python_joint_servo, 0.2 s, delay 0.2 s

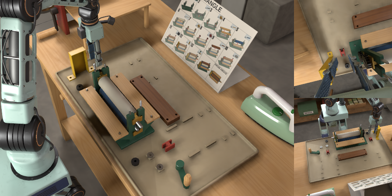R joints -52 28 -18 97 10 57 32, 422 315 139, 0 -1 -100, 0 -100 1, 42. Torso joints 368. Base. Camera -9 -695 1112, 37 55 -75, 83 -56 0
arm.servo_j([-0.913, 0.494, -0.310, 1.688, 0.169, 0.994, 0.550])
arm.gripper.move(0.042)
torso.move(0.368)
base.move(0.000, 0.000, 0.000)

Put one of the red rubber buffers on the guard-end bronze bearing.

arm.servo_j([-0.884, 0.574, -0.277, 1.738, 0.208, 0.860, 0.519])
